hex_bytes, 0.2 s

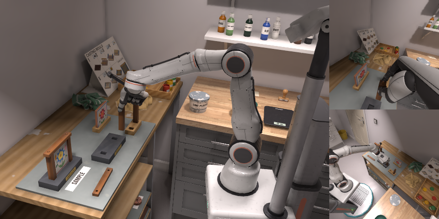R -159 772 1401, -39 91 17, 31 -4 95, 3, tips 22 49 176, 23 81 178, 9 64 89, -14 61 80, -31 59 72. Base. Camera 981, 3 48 87, 100 -6 0

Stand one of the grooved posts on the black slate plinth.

8545D77FC7E5801817FFF800800800800800800800800800800800800800800800800800800
